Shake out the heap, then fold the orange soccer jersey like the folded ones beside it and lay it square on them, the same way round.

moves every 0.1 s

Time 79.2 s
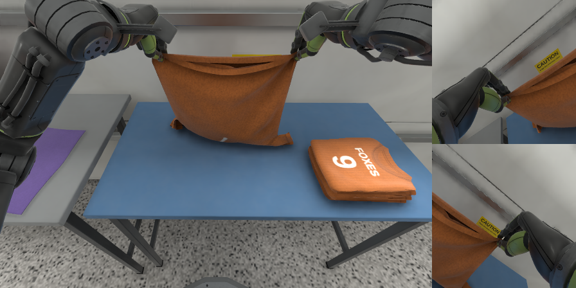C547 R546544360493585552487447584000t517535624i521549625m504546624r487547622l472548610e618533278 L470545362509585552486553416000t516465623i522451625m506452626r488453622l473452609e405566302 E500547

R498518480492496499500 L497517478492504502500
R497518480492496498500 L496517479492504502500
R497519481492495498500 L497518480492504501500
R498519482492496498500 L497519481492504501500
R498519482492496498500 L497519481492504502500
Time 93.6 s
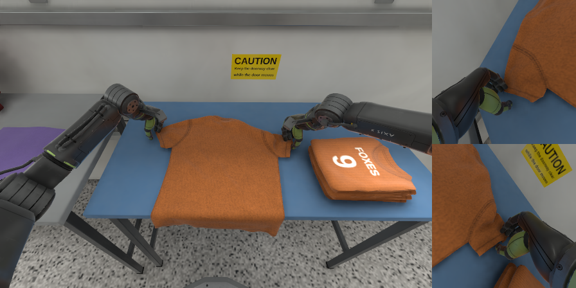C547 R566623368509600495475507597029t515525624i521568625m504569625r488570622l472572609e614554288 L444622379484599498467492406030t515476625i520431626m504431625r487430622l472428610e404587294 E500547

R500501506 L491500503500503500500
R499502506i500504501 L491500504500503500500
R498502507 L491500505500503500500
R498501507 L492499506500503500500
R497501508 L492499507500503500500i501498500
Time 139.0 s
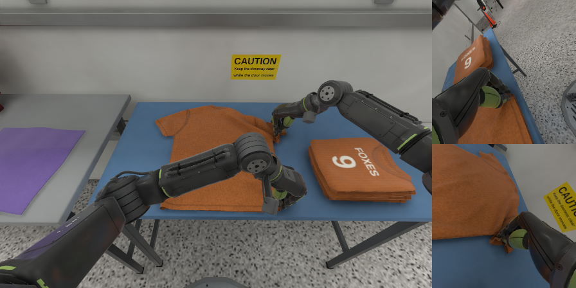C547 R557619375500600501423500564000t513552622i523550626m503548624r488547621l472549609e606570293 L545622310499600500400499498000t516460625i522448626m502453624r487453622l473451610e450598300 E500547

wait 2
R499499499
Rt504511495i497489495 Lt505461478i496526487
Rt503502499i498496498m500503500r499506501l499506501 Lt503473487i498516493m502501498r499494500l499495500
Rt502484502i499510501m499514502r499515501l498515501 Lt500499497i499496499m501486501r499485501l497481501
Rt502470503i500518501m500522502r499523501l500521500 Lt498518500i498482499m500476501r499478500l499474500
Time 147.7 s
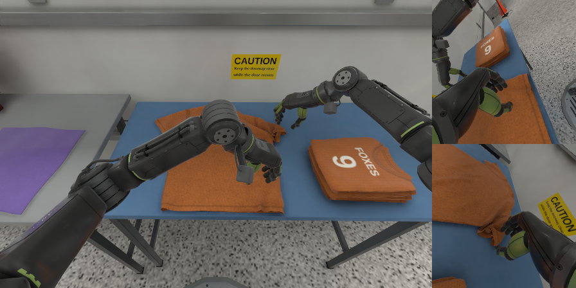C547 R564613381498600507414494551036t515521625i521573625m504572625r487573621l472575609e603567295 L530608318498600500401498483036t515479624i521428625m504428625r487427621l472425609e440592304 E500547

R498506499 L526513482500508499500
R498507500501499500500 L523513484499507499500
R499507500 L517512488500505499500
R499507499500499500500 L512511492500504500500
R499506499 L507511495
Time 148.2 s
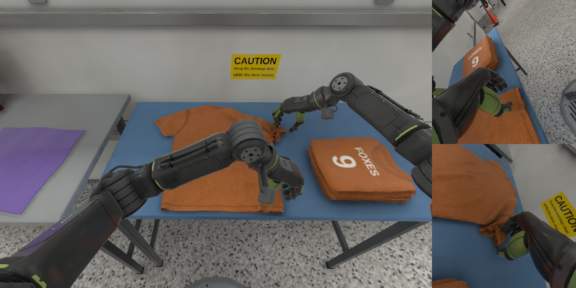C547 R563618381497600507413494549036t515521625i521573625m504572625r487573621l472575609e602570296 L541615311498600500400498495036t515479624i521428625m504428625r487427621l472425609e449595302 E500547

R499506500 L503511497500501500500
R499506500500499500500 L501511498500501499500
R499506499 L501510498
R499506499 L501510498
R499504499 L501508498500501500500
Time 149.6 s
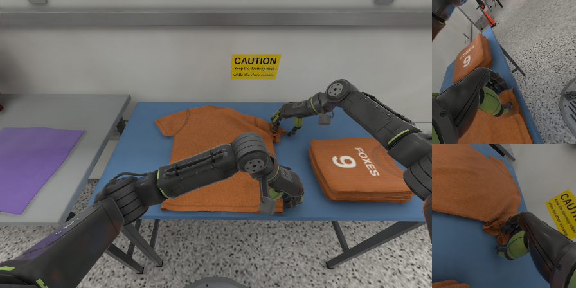C547 R563623381497600507412494548036t515521625i521573625m504572625r487573621l472575609e601572296 L543623310498600499400498497036t515479624i521428625m504428625r487427621l472425609e449599300 E500547

hold
hold
R499499500 L500500499
R499501501500499499500 L499503499501500500500
R500502502 L499504499
R500503502 L499504499
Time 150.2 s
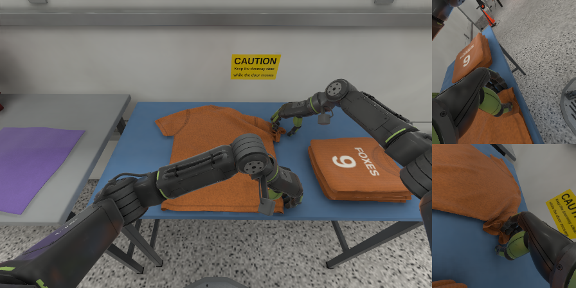C547 R564623382498600507412495547036t516522624i521573625m504572625r487573621l472575609e600572297 L543623310498600500400498497036t515479624i521428625m504428625r487427621l472425609e449599300 E500547

R500504501t499500500 L499505499
Rt498500500 L499504499500499500500
R500503500
Rt497500500
Lt501499501i501499501
Rt496500500 Lt502499501
hold
Rt498505500i500495500m500495500r500495500l500494500 Lt501494500i500505500m500505500r500504500l500505500
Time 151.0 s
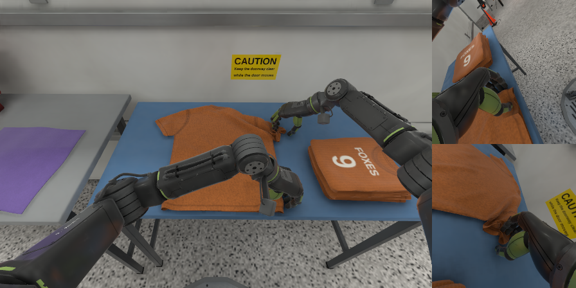C547 R564623383498600507412495547036t516522624i521572625m504572625r487573621l472575609e599572298 L543623310498600501400498496036t515479625i521428626m504428625r487427621l472425609e449599300 E500547

Rt499505500 L499503499i500506500
Ri500495500m500495500l500494500 Lt500493499r500504500l500505500
Rt500505500i500495500m500495500r500495500l500495500 Lt501494500i500506500m500505500r500504500l500505500
Rt500505500i500495500m500495500l500495500 Lt501494500i500506500r500504500l500505500
Rt499505500i500495500m500495500r500496500l500495500 L498502500i500506500m500505500r500504500l500505500
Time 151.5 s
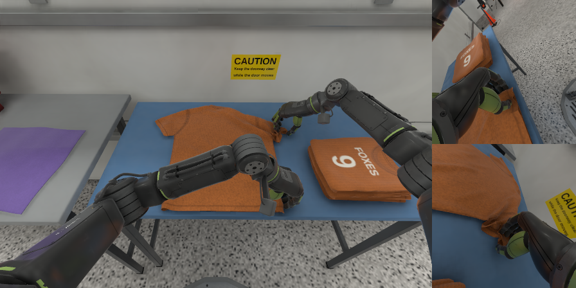C547 R564623383498600507412495547025t516525625i521565625m504565625r487565621l472566609e599572298 L543623310498600501400498496022t515472625i521436626m504435625r487433621l472433609e449599300 E500547

Rt499506500i500495500m500495500r500495500l500495500 Lt500494499i500507499m500505500r500504500l500505500
Rt500507500i500495500m500495500l500495500 Lt500494499i500506499m500505500r500504500l501505500
Rt500507500i500495500m500495500r500495500l500495500 Li500506500m500505500r500504500l501505500
R499503499t500508499i500495500m500494500r500495500l501495500 L499502499t500496500m500505500r500504500l500505500
Rt500508499i500495500m500494500r500495500l501495500 L499503499i500505500m500505500r500504500l500505500
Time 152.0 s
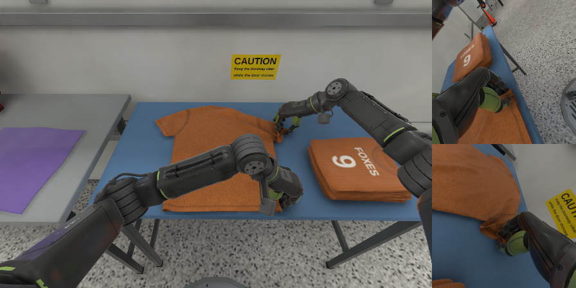C547 R564623383498600507412495547011t515531625i521558626m504557626r487559621l472559609e599572298 L543623310498600501400498497009t514467624i521444626m504442625r487439621l473441609e449599300 E500547

Rt500508499i500494500m500494500r500495500l500495500 L499503499t501496500i500506499m500505500r500504500l500505500
R499502498i500494500m500494500r500495500l500495500 Lt501495500i500507499m500505500r500505500l500505500
Rt500505500i500494500m500494500r500495500l500495500 Lt501495500m500505500r500505500l500505500
R501503498t500505500i500493498m500494499r500495500l500495500 L499502499t501500500i499505499m500505500r500505500l500505500
Rt500507499m500498499r500495500 Lm500506499r500505500l500504500
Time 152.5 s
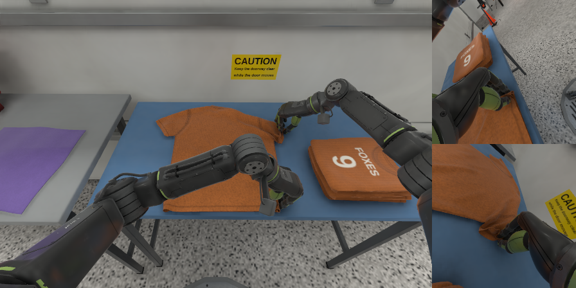C547 R563623383498600508412494547000t515536625i522550626m504550626r487551622l472551609e599572298 L543623310498600501400498496002t514466625i522449626m504448626r487446621l472448609e449599300 E500547

Rt501511497i499494498m501496498r500496500 L499503499t502483494i498509496m500505497r500507500
R500504498t503526489i498487494m501492496 Lt504468487i498516493m500507495
Rt505539480i497480490m501488494 Lt506458479i498522489m501510494
Rt506542477i496477488m501487493
Rt506540478i495479489 Lm501511494
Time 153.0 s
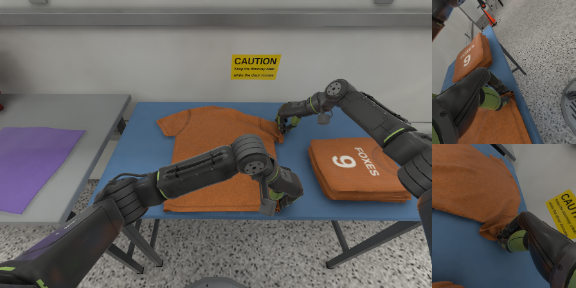C547 R563623383498600508412494547000t514540624i522549625m502549625r487547622l472549609e599572298 L543623310498600501400498497000t514463624i521449626m505449626r487453622l472451609e449599300 E500547

hold
Rt506538478i496477488 Lt506460479m500512493
Li498524488
L499503500
hold
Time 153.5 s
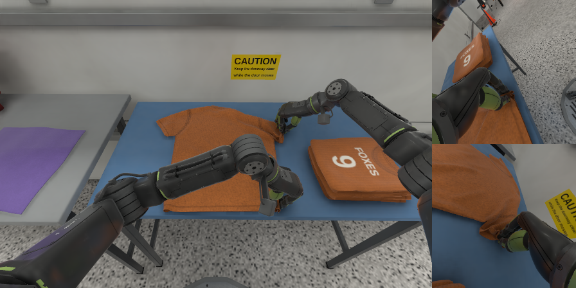C547 R564623383498600508412494547000t515541624i522549625m505551626r487547622l472549609e599572298 L543623310498600501400498497000t514463624i521448626m506448626r487453622l472451609e449599300 E500547

L499503499
hold
hold
R499503498m500486493
hold
L499502499
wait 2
R498500502501499499500 L498501499
R496496507502498498500 L497500499
R494492510503497498500 L497499499
R494489512504496498500 L496498500499501499500
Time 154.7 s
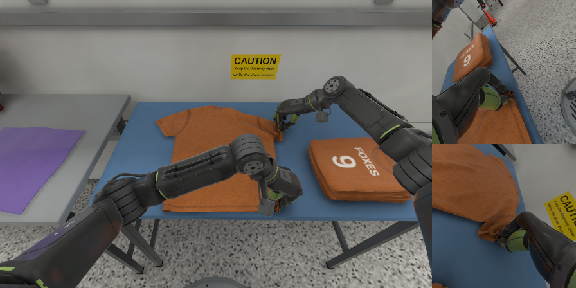C547 R562622386499599510411495545000t515541624i522549625m505551626r487547622l472549609e597571299 L542623310498600500400498497000t514463624i521448626m506448626r487453622l472451609e448599300 E500547

R494487512504496498500 L496496499
R493486512504496498500 L496495499500500499500
R493485512504496498500 L496494499
R493485510504497498500 L496495500
R492484508504497498500 L496494499
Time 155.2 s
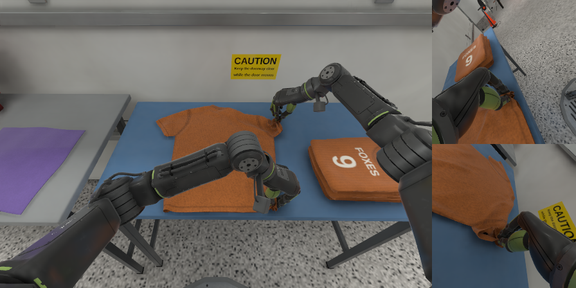C547 R560616392502599517408495538000t515541624i522549625m505551626r487547622l472549609e589567304 L541621310500600500400500497000t514463624i521448626m506448626r487453622l472451609e447599300 E500547

R492485506504497498500 L496494499
R489483504504497498500 L495493499
R487482502504497498500 L493493499
R484480501503497499500 L492491499
R482479501503497499500 L491490500
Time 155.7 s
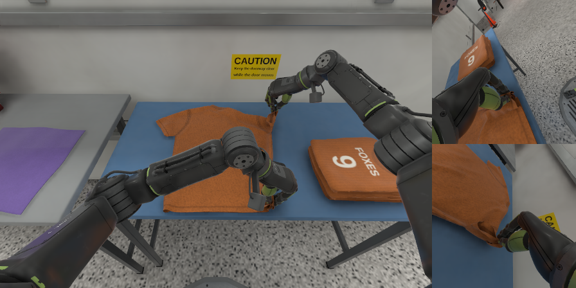C547 R554606396504597524405496532000t515542624i522549625m505551626r487547622l472549609e587564306 L538618310500600500400500497000t514463624i521448626m506448626r487453622l472451609e445598301 E500547

R478478501503497498500 L490490500
R476477501503497498500 L490490499
R474476500502497498500 L489488499
R474476500502497498500e487486506 L488488499
R472475500503497499500e488483506 L487488499
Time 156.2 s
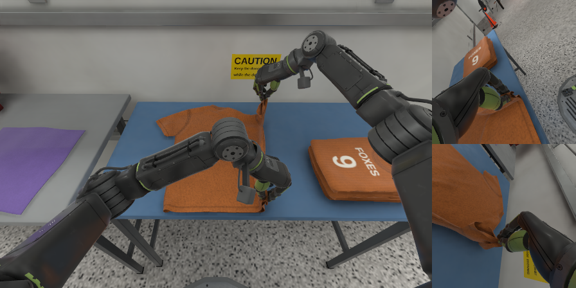C547 R541595397505596529404498526000t515542624i522549625m505551626r487547622l472549609e582558309 L532612310500600500400500497000t514463624i521448626m506448626r487453622l472451609e441596302 E500547

R472475500503498499500e486486506 L487487499
R472475500502498498500 L487487499
R472476500502497498500 L487488499
R473476500502497498500 L487488499
R474478500502498499500 L489488499
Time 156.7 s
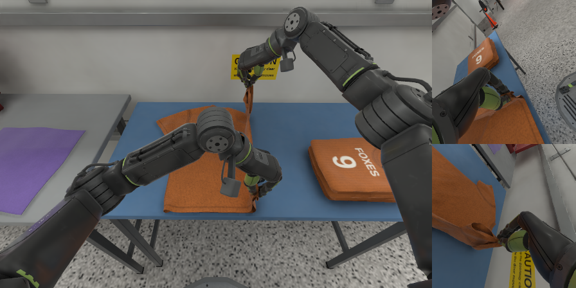C547 R527582398507594533402499522000t515542624i522549625m505551626r487547622l472549609e573550312 L526606310500600500400500497000t514463624i521448626m506448626r487453622l472451609e436593303 E500547

R476479499503498499500 L489490499
R478480499502498499500 L490490499
R480482499502498499500 L491491499
R483485499502498499500 L492492499
R490491499
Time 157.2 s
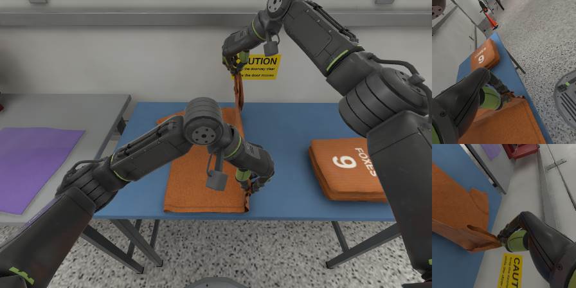C547 R516573399507593536402501518000t515542624i522549625m505551626r487547622l472549609e564545313 L521602310499600500400499497000t514463624i521448626m506448626r487453622l472451609e433591303 E500547

L499498499
R500498499
hold
hold
hold
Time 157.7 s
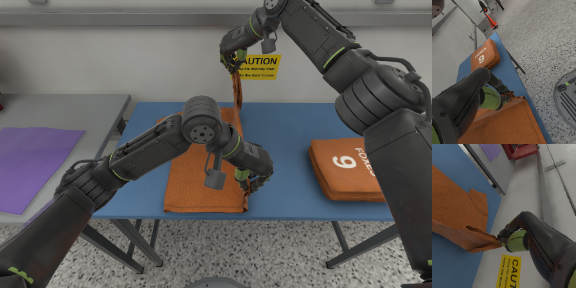C547 R515572399507593537402500518000t515542624i522549625m505551626r487547622l472549609e563544313 L521602310499600500400499497000t514463624i521448626m506448626r487453622l472451609e433591303 E500547

L500499499500500499500
L501499499
hold
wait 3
R497495499501500500500 L496495499
R493491499 L493491499
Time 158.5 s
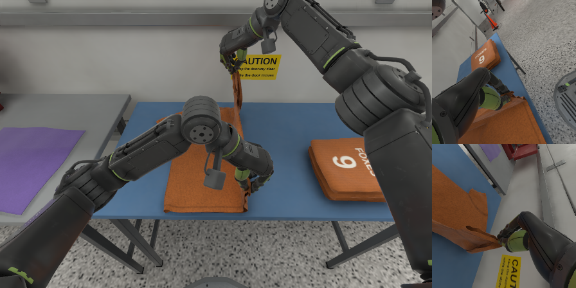C547 R514571399507593537402500518000t515542624i522549625m505551626r487547622l472549609e563544313 L520601310500600500400500497000t514463624i521448626m506448626r487453622l472451609e432591303 E500547

R490488499502501500500 L490489499
R489487498502501499500 L489488499
R489486498502501499500 L488486500
R488485499503501500500 L488485500
R488485499503501500500 L488485499
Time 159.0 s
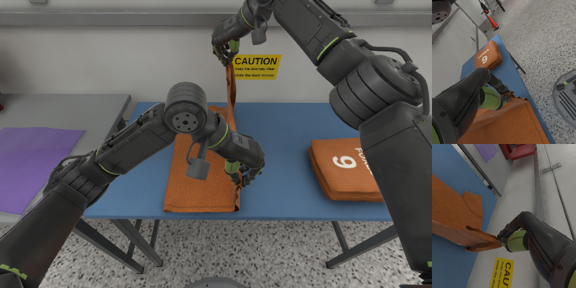C547 R509565399508591540402500520000t515542624i522549625m505551626r487547622l472549609e559540313 L515594310500600500400500497000t514463624i521448626m506448626r487453622l472451609e429588304 E500547

R488485499503500499500 L487485499
R487485499503500499500 L487485500500500501500
R488485498502501500500 L488485499
R489486498502501500500 L489486499
R490486499502501500500 L489487500
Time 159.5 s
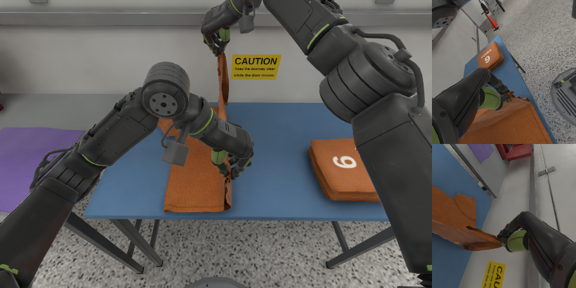C547 R502557400510589544402500521000t515542624i522549625m505551627r487547622l472549609e553536312 L508587310500600500400500497000t514463624i521448626m506448626r487453622l472451609e425584305 E500547

R490488499502500500500 L491489499
R492490498502500500500e490490497 L492490499
R496494498e495493498
L499497499
hold
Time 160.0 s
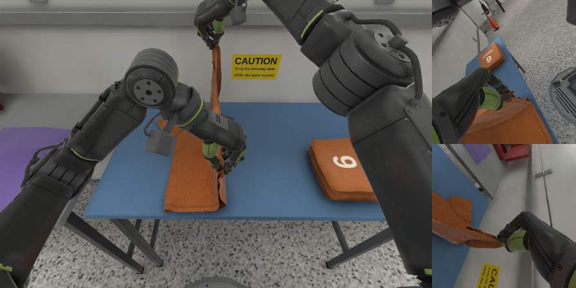C547 R499553400510588546402500521000t515542624i522549625m505551627r487547622l472549609e549532311 L505583311500600500400500497000t514463624i521448626m506448626r487453622l472451609e423581306 E500547

hold
hold
hold
hold
R502499498
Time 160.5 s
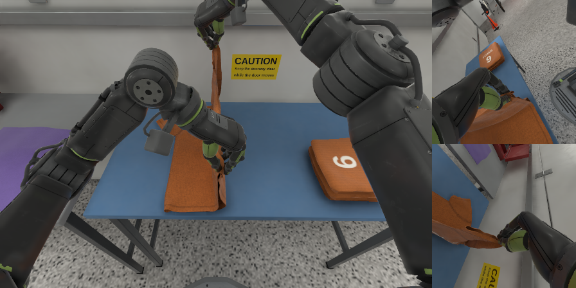C547 R499553400510588546402500521000t515542624i522549625m505551627r487547622l472549609e549532311 L505583311500600500400500497000t514463624i521448626m506448626r487453622l472451609e423581306 E500547

hold
hold
hold
hold
hold
hold
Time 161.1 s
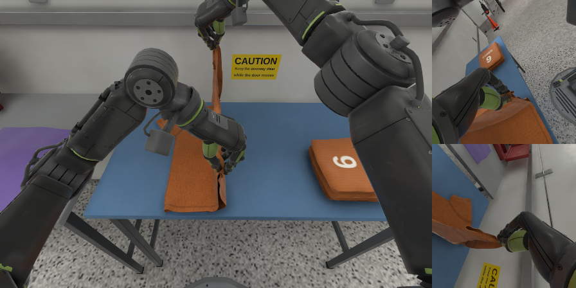C547 R499553400510588546402500521000t515542624i522549625m505551627r487547622l472549609e549532311 L505583311500600500400500497000t514463624i521448626m506448626r487453622l472451609e423581306 E500547

hold
hold
hold
hold
R506503497 L504503499
R511508496499500500500 L508507499
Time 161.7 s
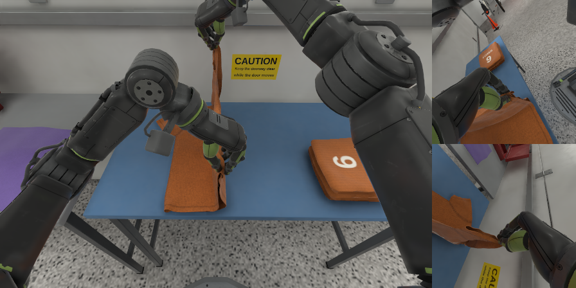C547 R500554399510588546402500521000t515542624i522549625m505551627r487547622l472549609e551533311 L505584311500600500400500497000t514463624i521448626m506448626r487453622l472451609e423582306 E500547

R516512497498500500500 L512510499
R517513497498499500500 L513510499
R518514496498499501500 L513511498
R518515495497499501500 L513512498
R519516496497499500500 L513513499
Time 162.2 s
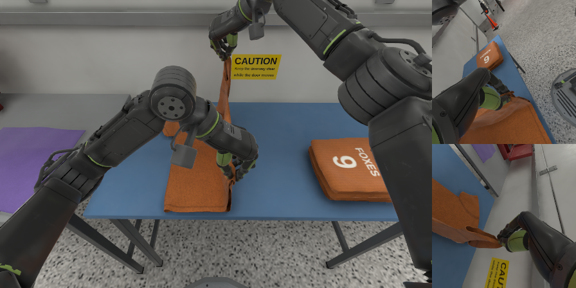C547 R509562398509590542402500520000t515542624i522549625m505551627r487547622l472549609e562538312 L511590310499600500400499497000t514463624i521448626m506448626r487453622l472451609e427585305 E500547

R519516496497499500500 L514513499
R519516496498499501500 L514513499
R519516496498499501500 L514513498500500499500
R519516497498499500500 L514512498
R517515497498499500500 L513512499
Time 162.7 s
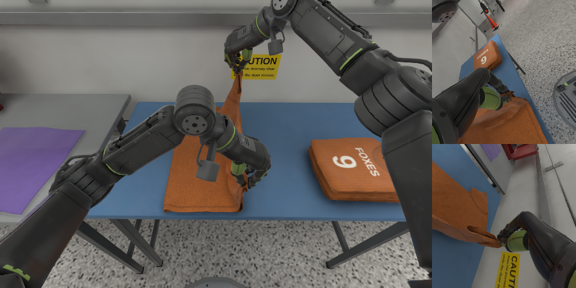C547 R519571396507592538402500518000t515542624i522549625m505551627r487547622l472549609e571544312 L519597310500600499400500497000t514463624i521448626m506448626r487453622l472451609e432589304 E500547

R516515497498500500500 L512512499
R516515497498500500500 L512512499
R517515497498500500500 L513512499
R517515497498500501500e511506498 L513513499
R517516498498500501500 L513513499
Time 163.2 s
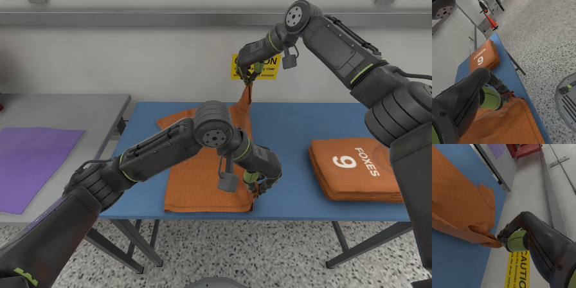C547 R528581395506594535402500518000t515542624i522549625m505551627r487547622l472549609e578550310 L526605310500600499400500497000t514463624i521448626m506448626r487453622l472451609e436592303 E500547

R516515498498500500500 L513513499
R516516497 L513513499
R515514498499500500500 L512512499
R514514498499500500500 L512511499
R513513498498500500500 L511510499
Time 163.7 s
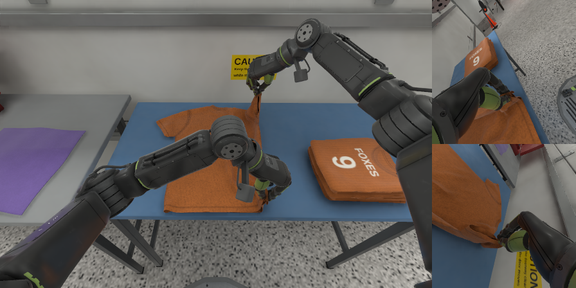C547 R536589395506594533402500518000t515542624i522549625m505551627r487547622l472549609e583555309 L533612310500600499400500497000t514463624i521448626m506448626r487453622l472451609e441595302 E500547

R512511498 L509510499
R510509498499500500500 L508508499
R505505498
L501500499
hold
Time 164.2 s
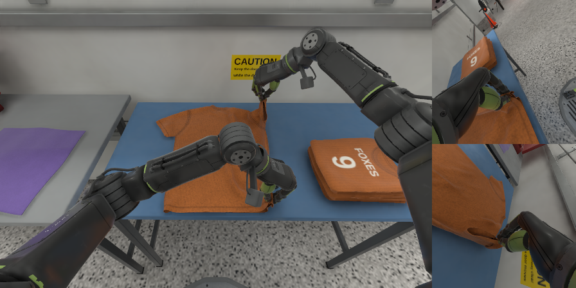C547 R541594394506595531402500518000t515542624i522549625m505551626r487547622l472549609e585557308 L537616310500600499400500497000t514463624i521448626m506448626r487453622l472451609e444597301 E500547

hold
hold
L499499499
L498499499
R498498500
hold
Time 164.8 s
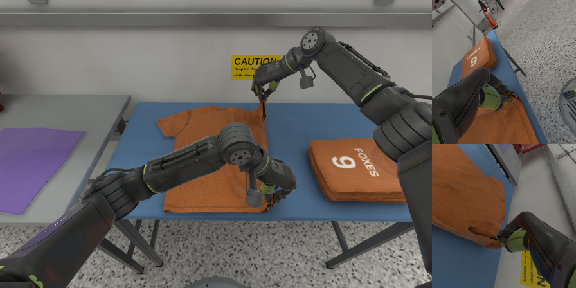C547 R541594395506595531402500518000t515542624i522549625m505551627r487547622l472549609e584557308 L537616310500600499400500497000t514463624i521448626m506448626r487453622l472451609e444597301 E500547

hold
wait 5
R494497499 L497498500
R490494499501499500500 L495497499501500500500
R486492500 L494496499
R485491501501499500500 L493496499
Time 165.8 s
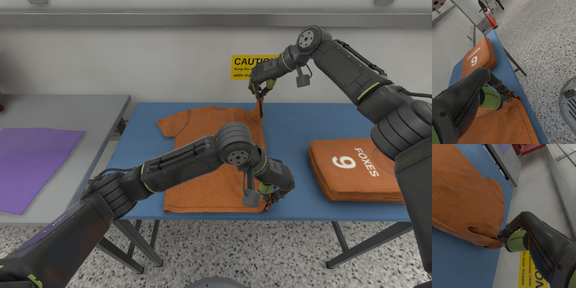C547 R538592395506595531402500517000t515542624i522549625m505551627r487547622l472549609e582556309 L536615310500600500400500497000t514463624i521448626m506448626r487453622l472451609e442596301 E500547

R484492501501499500500 L493496499
R484492501501498500500 L493496499
R484494501501498500500 L493496500
R482496500502499500500 L493497500
R481499500502499499500 L492499499
